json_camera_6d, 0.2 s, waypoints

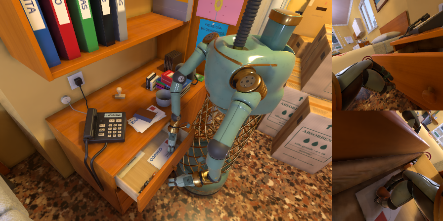R 34 220 1016, -4 64 77, -28 73 -62, 23, tips 13 19 104, 18 55 105, 4 55 105. L 28 327 806, -53 34 78, 81 -7 58, 5, tips 13 -30 105, 18 -48 106, 4 -49 106. Camera 874, 7 -73 -68
{"right": {"position": [0.034, 0.220, 1.016], "rotation": [0.960, 0.237, -0.147, -0.276, 0.732, -0.623], "gripper": 0.023, "thumb": [0.013, 0.019, 0.104], "index": [0.018, 0.055, 0.105], "middle": [0.004, 0.055, 0.105]}, "left": {"position": [0.028, 0.327, 0.806], "rotation": [-0.245, -0.940, 0.239, 0.815, -0.066, 0.576], "gripper": 0.005, "thumb": [0.013, -0.030, 0.105], "index": [0.018, -0.048, 0.106], "middle": [0.004, -0.049, 0.106]}}

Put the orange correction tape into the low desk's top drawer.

{"right": {"position": [0.033, 0.220, 1.016], "rotation": [0.960, 0.238, -0.147, -0.276, 0.732, -0.623], "gripper": 0.031, "thumb": [0.013, 0.014, 0.104], "index": [0.018, 0.061, 0.105], "middle": [0.004, 0.061, 0.105]}, "left": {"position": [0.028, 0.327, 0.806], "rotation": [-0.245, -0.940, 0.239, 0.815, -0.066, 0.576], "gripper": 0.005, "thumb": [0.013, -0.031, 0.105], "index": [0.018, -0.048, 0.106], "middle": [0.004, -0.048, 0.106]}}
